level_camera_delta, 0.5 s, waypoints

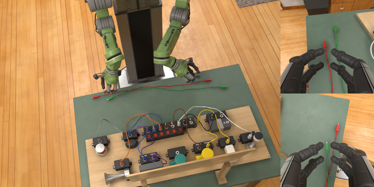R -279 1388 821, -28 95 -12, -39 0 92, 15, tips 18 -15 147, 18 15 146, -18 16 147, -18 -16 147. L 190 1424 903, 71 70 -2, -3 0 -100, 15, tips 18 16 147, 18 -15 147, -18 -15 147, -18 16 147. Base. Camera 1496, -7 87 49, 100 8 0

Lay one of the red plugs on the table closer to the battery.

R500500500500500500501t500500499i500500500m500499500r500500500 L557536505502482467499t500499499i500500500m500499500r500500500 B500500500
